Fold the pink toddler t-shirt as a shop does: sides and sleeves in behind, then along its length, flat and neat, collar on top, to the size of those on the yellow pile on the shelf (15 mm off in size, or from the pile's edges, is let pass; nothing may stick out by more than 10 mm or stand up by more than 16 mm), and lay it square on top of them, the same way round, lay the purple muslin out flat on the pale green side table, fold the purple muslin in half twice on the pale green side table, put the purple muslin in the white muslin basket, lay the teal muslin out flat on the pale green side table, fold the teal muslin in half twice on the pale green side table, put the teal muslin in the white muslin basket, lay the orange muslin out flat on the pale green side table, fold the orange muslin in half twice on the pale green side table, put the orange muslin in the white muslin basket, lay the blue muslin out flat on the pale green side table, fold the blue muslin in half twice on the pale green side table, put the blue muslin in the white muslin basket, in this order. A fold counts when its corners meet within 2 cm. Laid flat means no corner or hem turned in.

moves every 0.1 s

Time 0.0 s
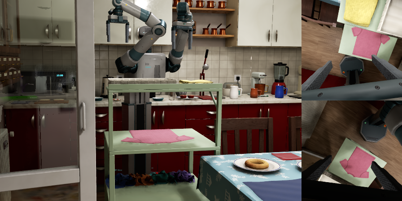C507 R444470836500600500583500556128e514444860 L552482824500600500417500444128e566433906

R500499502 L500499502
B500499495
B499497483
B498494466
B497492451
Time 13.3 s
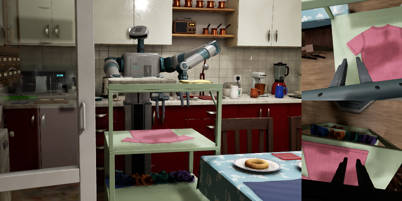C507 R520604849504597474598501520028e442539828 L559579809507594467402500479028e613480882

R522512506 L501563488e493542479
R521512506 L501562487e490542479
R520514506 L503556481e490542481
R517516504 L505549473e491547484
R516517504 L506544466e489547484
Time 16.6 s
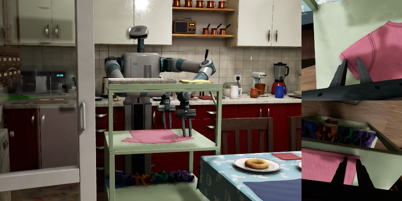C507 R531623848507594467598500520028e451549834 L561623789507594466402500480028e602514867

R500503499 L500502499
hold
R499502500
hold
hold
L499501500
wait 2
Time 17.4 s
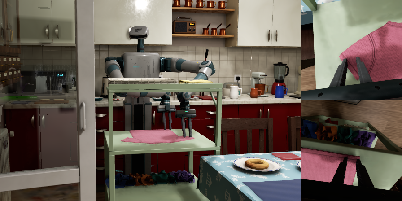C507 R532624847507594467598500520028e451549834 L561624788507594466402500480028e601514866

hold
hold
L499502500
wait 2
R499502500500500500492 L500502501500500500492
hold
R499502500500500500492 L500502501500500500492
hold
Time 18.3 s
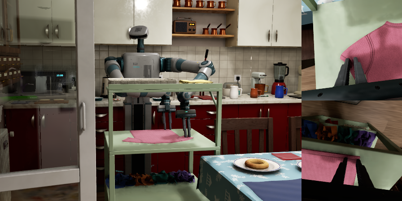C507 R532624847507594467598500520028e451549834 L561624788507594466402500480013e601515866

L499502501500500500494
R499502500500500499492
L499502501500500500497
R499502500500500500495
R499502500500500500500
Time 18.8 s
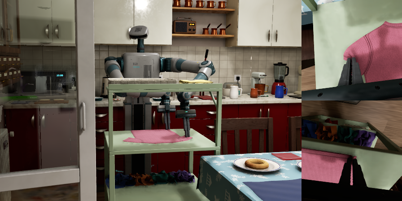C507 R531624847507594466598500520007e451549834 L561624788507594466402500480003e601515866

R499502500500500500497
L499502501500500500497
hold
hold
R499502500500500500497
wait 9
R499503500
hold
hold
R498500500500500498500 L497496500501500499500
R498497500501500497500 L494489499501500497500
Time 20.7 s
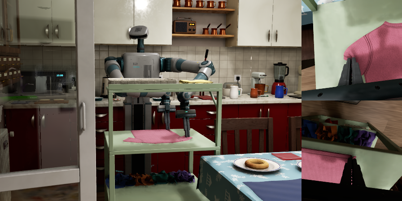C507 R532624847507594466598500520003e451549834 L561623788507594466402500480003e601515866

R497495500501500495500 L491483499501500496500
R496492500501500495500 L489478499501499495500
R496491501501500494500 L489477500502499495500
R496490501501500495500 L489477499502499495500
R496491500501500494500 L486479498502500494500
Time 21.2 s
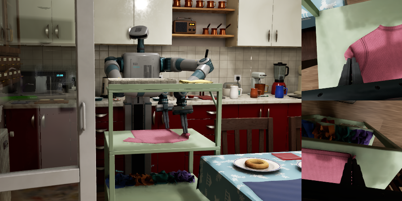C507 R530621847514594468598493520003e445549833 L557616787513594468402507479003e597509864

R495492499502500492500 L482481497502500492500
R494492499502500491500 L479482496502500491500
R493492499502500490500 L476483496502500490500
R493492500502500491500 L476484496502500490500
R493492500502500491500 L476484496502500490500
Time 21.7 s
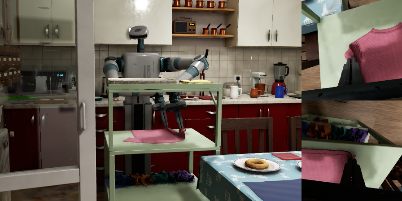C507 R529618846524592470596481520003e436549831 L549609786524593471404518480003e586505857

R492494500502500491500 L476488496502500490500
R491496499502500490500 L474494496502500490500
R491497499502500489500 L472499496502500490500
R491497499502500489500 L471501495502500490500
R491497499502500490500 L471501495501500490500
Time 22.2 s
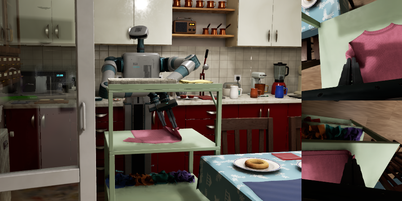C507 R525617846537589473593468519002e423552831 L539607783536589474407532481003e570504851

R491497499502500490500 L472501495501500490500
R491499500502500491500 L473504496501500490500
R492501499501500491500 L475508496501501491500
R492503499501500492500 L476511497501501492500
R492504499501500493500 L478512496501500493500
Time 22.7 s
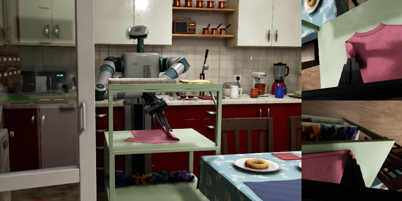C507 R522617845548584475588456518002e411555833 L528610781548584475412544482003e552510847

R492503500501499493500 L477512496501500493500
R492503500502500493500 L477512496501500493500
R492504500502500493500 L478513497501501493500e463532502
R492505499502500493500 L480514497501500493500e466539505
R493505499501500493500 L481516498501500494500e466543506
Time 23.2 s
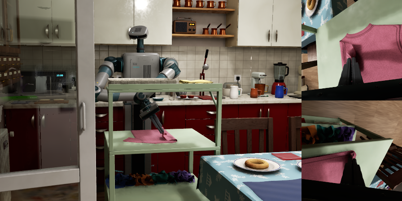C507 R518619844555580477583447517002e400559836 L519615779555580477417553483003e536520847

R494505499501500494500 L483515497501500494500
R495503500 L488511499
R497502501500500498500
hold
hold
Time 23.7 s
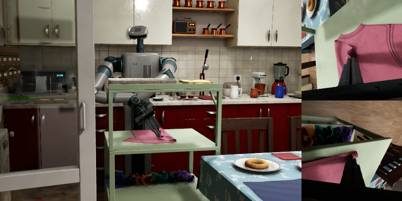C507 R516620844560577477580443517002e395561839 L514619778560577478420557483003e527529849

R502499501
R501499501
hold
hold
R502499501
hold
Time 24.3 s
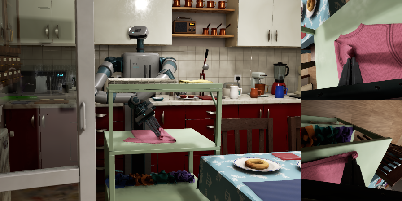C507 R517620844560577477580443517002e395561839 L514620778560577478420557483003e527529849

hold
hold
hold
R501499502500500500526 L501499501500500500525
hold
hold
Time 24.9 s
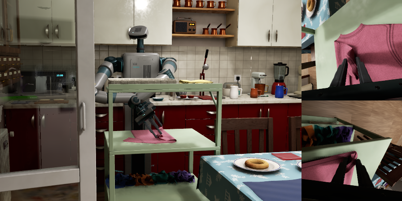C507 R517620844560577477580443517028e395561839 L515620778560577478420557483028e527529849

R501500501
hold
hold
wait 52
R495489503499500502500 L495489505499500502500
R489480505499500505500 L489479508498500505500
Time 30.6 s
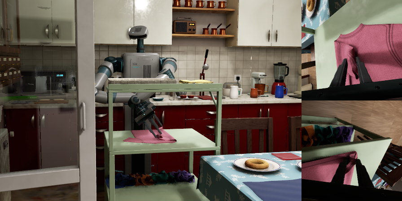C507 R516619844559577477581443517028e395561839 L514619779559578478419557483028e527529849

R484471507498500507500 L484471510498500507500
R481470507498500508500 L483469512498500508500
R476472503498500509500 L486472516498500509500
R469476498498500511500 L491475520498500510500
R464478494498500512500 L495478523498500511500
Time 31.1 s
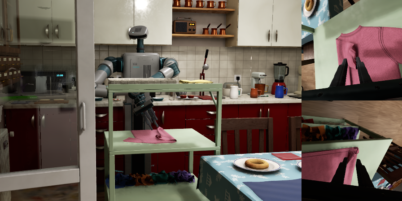C507 R507608845550583475587454518028e394551834 L508608784549583475413546482028e536517846

R462479492498500513500 L496479524498500512500
R461479491498500513500 L497480525498500513500
R461480491497500513500 L496479525498500513500
R460480491497500513500e486464494 L497480525498499513500
R461480491497500513500e486463494 L496479525498499512500
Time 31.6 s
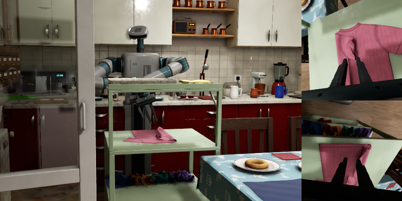C507 R491600841535589472593470519028e389537831 L506600793534590471406529481028e553508847

R461479491498500513500 L497480525498499512500
R463480492498500512500 L497481524498500512500
R473485495498500509500 L499486517
L499492510
R495497500
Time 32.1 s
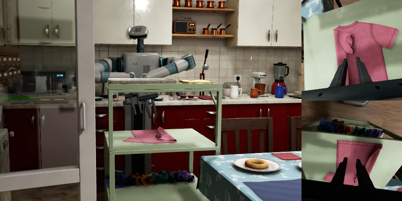C507 R479594839524592470596482520028e384526830 L505594800523592469404517480028e564504849

hold
L501499501
hold
R510502500500500501492 L505502498500500501492
R525508498500500503500 L513508490499500503500
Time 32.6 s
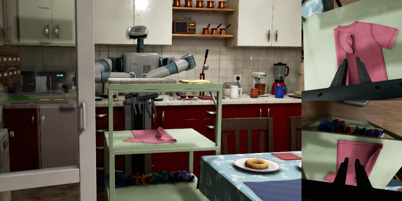C507 R480594838523593470596483520020e385526830 L505594800523593470403517480020e565504849

R540513496499500505492 L520515482499500505500
R550516495499500506500 L525519477499500506492
R553517495498500506494 L526520476499500507500
R553518495498500506500 L525519476498500507495
R552518496498500506497 L524519477498500506500
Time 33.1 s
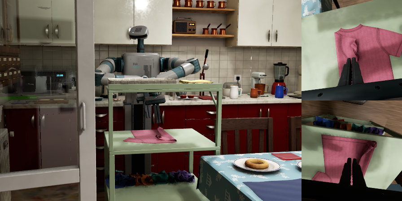C507 R499601835515594468598491520000e409530825 L515602791515594469402509480003e573510852

R552517495498500506500 L524518477498500506497
R552517495499500506500 L525518476498500506500
R552517494499500506500 L525519476498500506500
R544520495 L521522478499500505500
R528526496499500502500 L514527484
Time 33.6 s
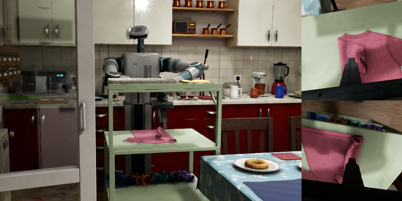C507 R520609833507594467598500520000e435533826 L524611781507594467402501480000e580517855

R512532497 L507530488499500502500
R503536497499500500500 L502533491
R498530500 L497528493
R495519506 L490518495
R492508511 L484507496
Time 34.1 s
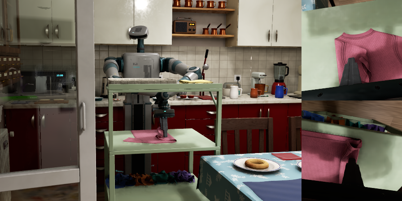C507 R521621833506594467598501520000e438540828 L524622777506594467402499480000e577525854

R489502514 L480501497
R488501516 L478499497
R489500516 L479499497
R490500516 L480499497
R490500516 L479499497
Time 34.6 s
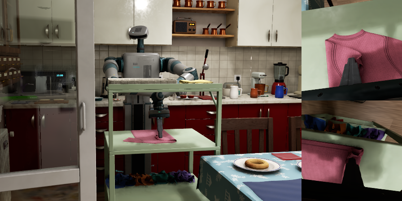C507 R517622839507594467598500520000e436542828 L516622776506594467402500480000e570526852

R489500514 L480499497
R487500511 L479499498
R485499508 L481499498
R484499507 L481498498
R484499507 L481498498
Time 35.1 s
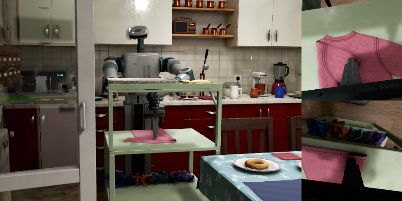C507 R511622842507594467598500520000e433543828 L508622774507594467402500480000e563527850

R485500507 L481498498
R485500506 L481499499
R485500506 L482499499
R485499506 L481499499
R485499507 L482499498
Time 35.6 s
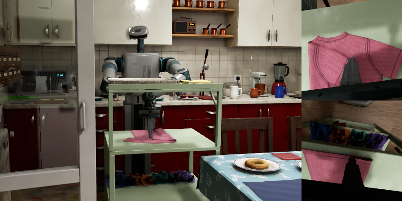C507 R505622845507594467598500520000e428543828 L501622773506594467402500480000e556528849

R482493505 L483493503
R476483502 L486483510
R470473498 L489472518
R466467497 L491466522
R465465497 L492464524
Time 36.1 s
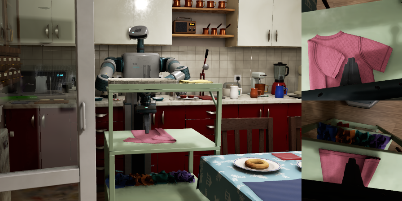C507 R495614845507594466598500520000e419539826 L495614778506594466402499480000e555524848

R465465496 L492465525
R471471497 L493471521
R482481498 L495481514
hold
hold
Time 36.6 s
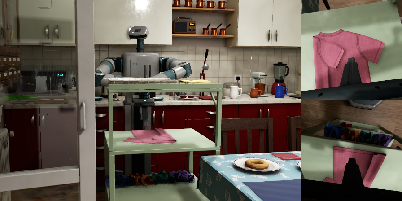C507 R486605843507594467598500520000e408531825 L493605784506594466402500480000e558517848

hold
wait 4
L500499501
hold
hold
R483499493500500500528 L505498512500500500528
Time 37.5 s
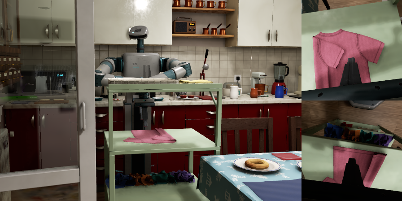C507 R486605843507594467598500520000e409531825 L493605784506594467402499480000e558516848

R466498484 L511497523
R452498477 L515497532
R447497476 L516497535
R446497475 L516497536
R446497474 L517498536
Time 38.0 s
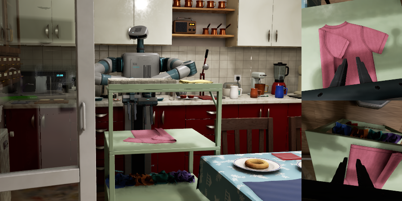C507 R467605834507594467598500520028e386526830 L498604796506594466402499480028e567514850

R447498474 L517498536
R450498473 L516498536501500499500
R465500465499500500500 L508500538
R483502455 L497502540
R498504447e497491500 L489504540
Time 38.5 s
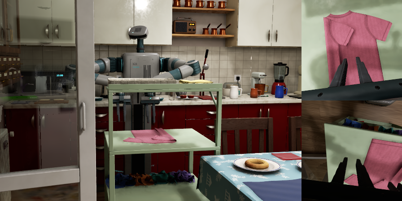C507 R451605820507594467598500520028e365522839 L501604811507594466402500480028e575513852

R505504443500500500500 L486505540
R507504443 L485505541
R507503443 L484505542
R507503443 L484505542
R508504444 L482506540
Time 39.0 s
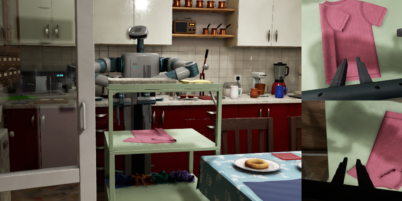C507 R454607796507594467598500520028e369520837 L495607827507594467402500480028e571516851

R514508450 L476509531
R520512455 L468513521
R525515460 L462516514
R526516462 L459517510
R527517464 L458517509
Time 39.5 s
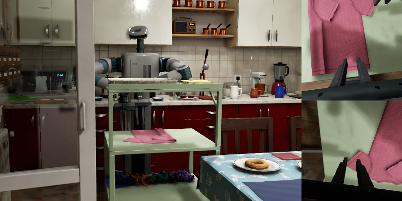C507 R462613778507594467598500520028e380522831 L481613834507594467402501480028e558522849

R526517466 L460517509
R520521475 L471521507
R512524486e523514495 L484524505
R505520496 L495519503
hold
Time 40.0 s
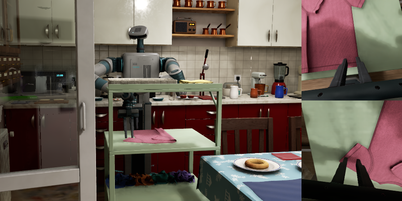C507 R468621770507594467598500520028e392528828 L472621836507594467402501480028e546530848

L501503501
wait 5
L501499501
hold
hold
L501500501
R501501500
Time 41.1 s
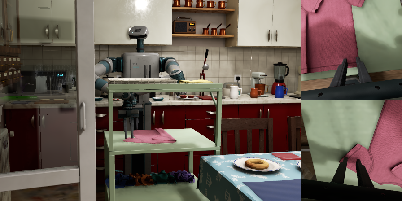C507 R468622770507594467598500520028e392528828 L472622836507594467402500480028e547531849

R501502500 L501501500
R501503500 L501501500
R501503500 L501502500
R501503500 L501502500
R501503500 L500502500
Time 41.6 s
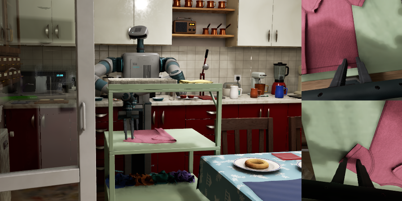C507 R468623769507594467598500520028e392529828 L472623836507594467402500480028e547531849

R501503500 L500502500
R501503500 L500502500
R501503500 L501502500
L501502500
L501503500
hold
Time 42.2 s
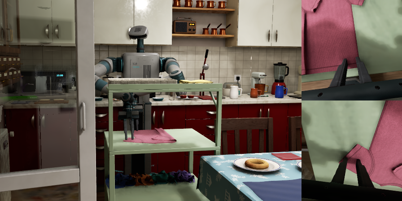C507 R468624769507594467598500520028e393529828 L472624835507594467402500480028e547532849

hold
R500503501500500500492 L501502500500500500492
hold
R500503501500500500492 L501502500500500500492
hold
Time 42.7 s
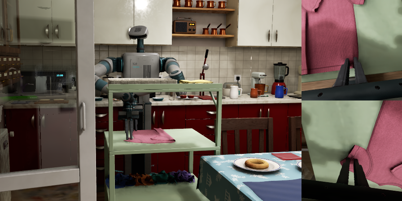C507 R468624769507594466598500520013e393529828 L472624835507594467402500480014e547532849

R501502501500500500494 L501502501500500500494
hold
R501503501500500500497 L501502501500500500497
hold
R500502501 L502501501500499500497
hold
L502502501
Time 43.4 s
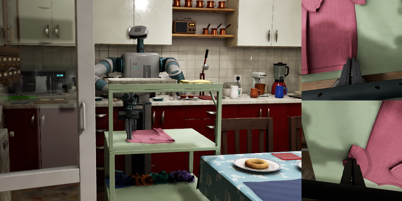C507 R468624769507594466598500520003e393529828 L472624835507594467402500479003e547532849

L501502501500500500500
hold
hold
hold
R501503501
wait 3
R500502501
hold
hold
R503496502500500501500 L502500501500500502500
R506489503500500503500 L503497501499500503500
R509482503499500504500 L504494501499500504500
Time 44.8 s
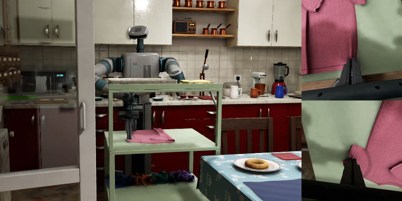C507 R468623769506594466598501520003e393529828 L472624835506594467402499480003e548532849

R511478503499500505500 L504492502499500505500
R510476503499500505500 L504491502499500505500
R510477504499500506500 L503491502499500506500
R513479504499500507500 L504492501498500507500
R518481505499500508500 L505492502498500508500
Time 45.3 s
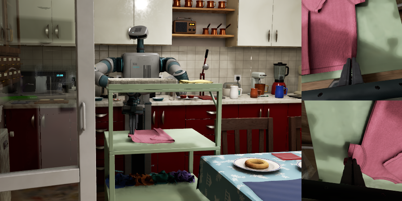C507 R472614770500594465598508520003e399523826 L474621835499594465402491480003e554531849

R522483505498500509500 L507492502498500509500
R523483506498500510500 L507492503498500509500
R523483506498500510500 L507492502498500509500
R523484507498500510500 L506492503498500509500
R524488506498500510500 L507494503498500510500
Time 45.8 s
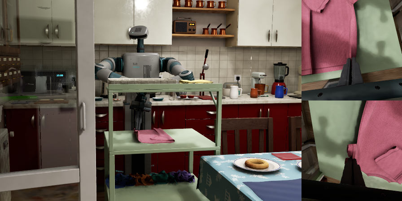C507 R481608772488592463596521520003e413519823 L476618836488592463404479480003e565532852

R526493506497500510500 L508496503498500510500
R528498507497500510500 L509497503498500510500
R528500507497500510500 L509497502498500510500
R528500507498500510500 L509497502498500510500
R527500507498500510500 L508498503498500511500
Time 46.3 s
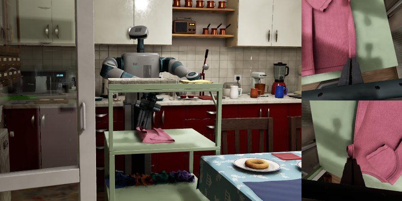C507 R492607774475588460592535519003e431519823 L479616836475588460408466481003e577535857

R526503507498500509500 L508499503498500510500
R525507507498500508500 L508501503498500509500
R524510506498500507500 L508502503498500508500
R522511506498500507500 L508503503498500507500
R522511506498500507500 L508503502498500507500
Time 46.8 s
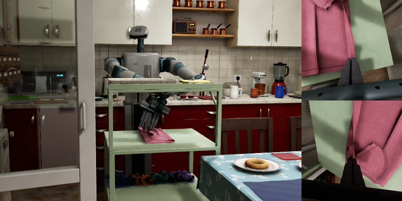C507 R502610776465584459587545518003e449522827 L483617837465584458413454482003e588540863

R522511506498499507500 L507504503498500507500
R521512506498499507500 L507505503498500507500
R520514505498499507500 L508506503498500506500
R519516505498500506500 L507506503499500506500
R517515505498500505500 L507506502499500506500
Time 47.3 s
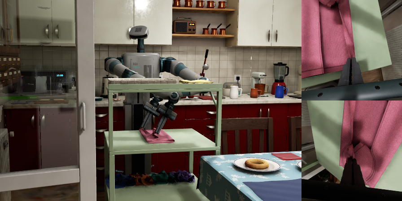C507 R511616778457579457582554518003e466529834 L486619838457579456418446483003e597545870

R512511504498500504500 L505504501
hold
L500500501
hold
hold
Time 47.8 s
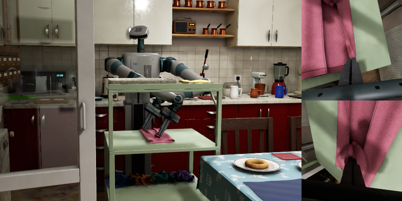C507 R514619778454577455580558517003e472533838 L488620838454577456420443483003e600547873

hold
hold
hold
R497499501 L498500501
hold
R497498501
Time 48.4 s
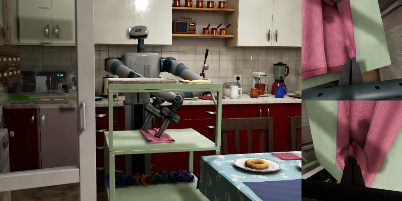C507 R514619778454577455580557517003e472533838 L488621838454577456420443483003e600547873

hold
hold
hold
R502499502 L498498501
R504499502
R504499503 L499497501
